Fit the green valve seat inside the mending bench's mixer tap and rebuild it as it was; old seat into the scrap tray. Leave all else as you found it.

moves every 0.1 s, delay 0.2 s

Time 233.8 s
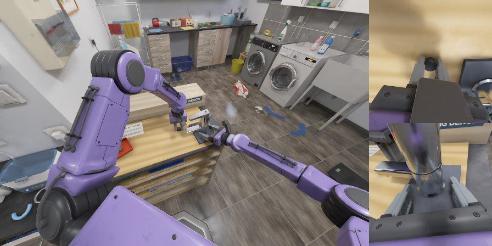C548 R533645363437539567573500569078e607594259 L494648369500600500598500521025e466534317 E526548

L508454502499476500500e501477479
L511452502499475500500e503478478
L513453502499474500500e505481478
L516453502499474500500e509483478
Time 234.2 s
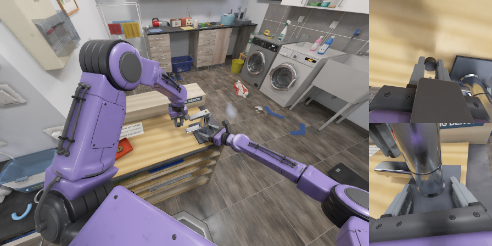C548 R533645363437539567573500569078e607594260 L495636369500600500591500541025e467527311 E526548

L519455502499474500500e512485478
L523456501499474500500e514488480
L526458501500474501500e516491481
L530460501500474500500
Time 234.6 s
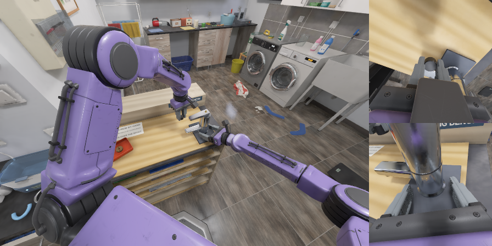C548 R533645363437539567573500569078e607594260 L500621368500600500576500565025e470522304 E526548

L533463501500474500500
L537466500499474500500
L540471500499474500500
L544477500499474500500
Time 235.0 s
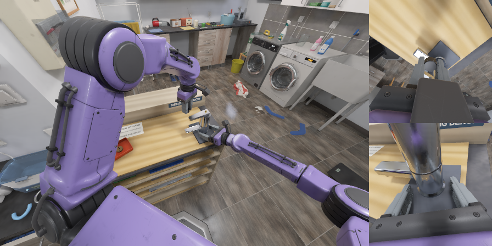C548 R533645363437539567573500569078e607594260 L509608367500600500555500583025e475520299 E526548

L546484499500474500500
L544494499500474500500
L538505500500474500500e517514504
L528515501500477500500e512513507
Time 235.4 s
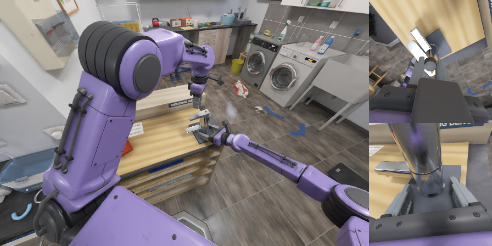C548 R533645363437539567573500569078e607594260 L522600366500600500530500595025e483523297 E526548

L517521502500482500500e508510506
L508520503500488499500
hold
hold
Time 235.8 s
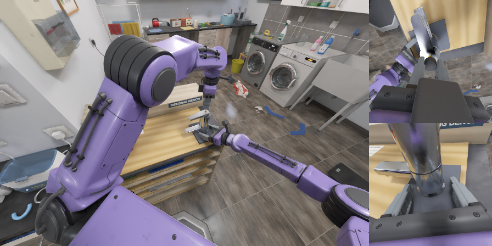C548 R533645363437539567573500569078e607594259 L530603365499600500506500600025e487527299 E526548

hold
hold
hold
hold
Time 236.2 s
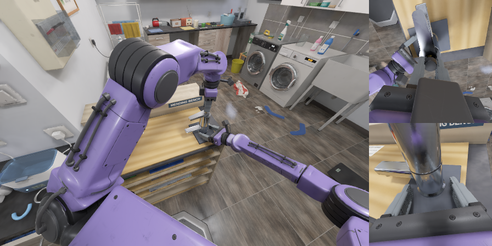C548 R533645363437539567573500569078e607594260 L531605366500600500503500600025e487527299 E526548

hold
L501502504
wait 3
L501503504
L501504503
L501505503
L501507503
L501509503
L500510503
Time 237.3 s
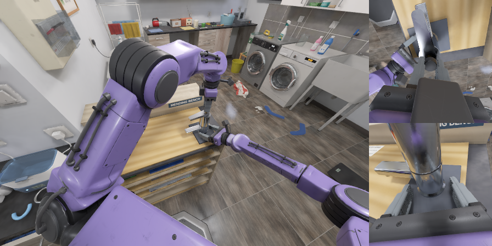C548 R533645363437539567573500569078e607594260 L531606366500600500503500600025e487527299 E526548

L500510504
L500510504
L501508504
hold
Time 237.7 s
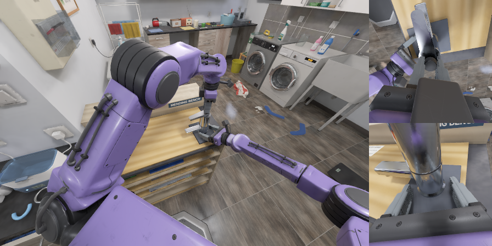C548 R533645363437539567573500569078e607594260 L531608366500600500503500600025e487528299 E526548

hold
L501505504500504501500
L501505504500522501500
L501505504500544500500
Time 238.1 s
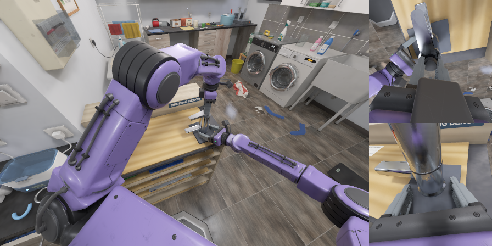C548 R533645363437539567573500569078e607594260 L531608366500600500504500600025e488528300 E526548

L501505504499563500500
L501505504499573500500
L500505504499577500500
L500505504499575500500
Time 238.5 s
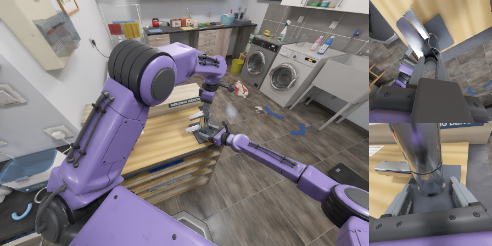C548 R533645363437539567573500569078e607594260 L531608366500600500554500584025e484528302 E526548

L501504504499562500500
L501504504499548500500
L501504504499536500500
L501504504499530500500
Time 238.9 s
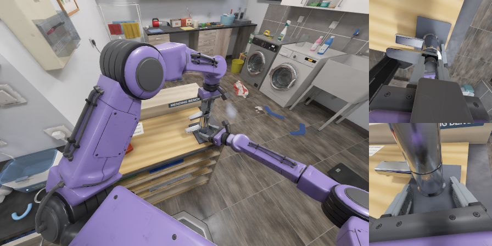C548 R533645363437539567573500569078e607594260 L531608366500600500597500524025e479528306 E526548

L501504504499527500500
L501504504499529500500
L501504504500541500500
L501504504500557500500
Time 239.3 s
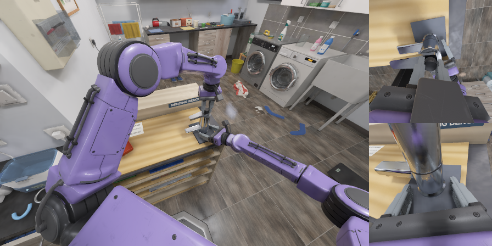C548 R533645363437539567573500569078e607594260 L531608366500600500600500494025e477528308 E526548

L501504504499569500500e481509517
L501504504499575501500e479511519
L500504504499577501500
L500504504499578500500
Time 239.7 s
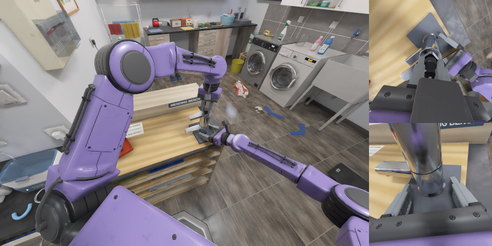C548 R533645363437539567573500569078e607594260 L531608366500600500579500438025e472530312 E526548

L500504504499578500500
L501504504499578500500
L501504504499578500500
L501504504499579500500e485519516
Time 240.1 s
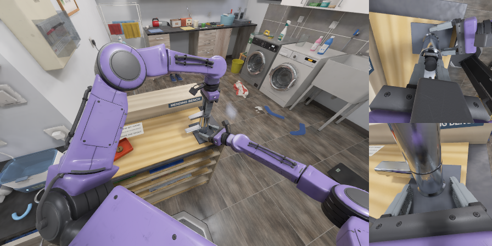C548 R533645363437539567573500569078e607594260 L531609366500600500497500400025e466534318 E526548

L501504504500579500500e485520516
L501504504500579500500e485521515
L501504504499578500500e487520513
L501504504499578500500e489520513
